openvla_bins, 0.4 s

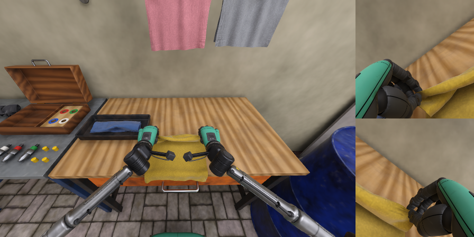R 119 92 582, 0 28 96, -1 -96 28, 0, tips 17 50 120, 23 59 126, 4 56 124, -12 53 122, -28 55 109. L -107 90 580, 1 29 96, 0 96 -29, 0, tips 17 -47 121, 22 -59 126, 5 -55 124, -12 -52 122, -27 -54 109. Base. Head 0 34. Camera 1311, 0 -75 -66

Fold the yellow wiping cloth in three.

127 153 128 136 128 128 0 128 128 128 128 128 128 128 128 128 128 128 128 128 128 128 127 152 128 136 129 129 0 128 128 128 128 128 128 128 128 128 128 128 128 128 128 128 128 128 128 128 128
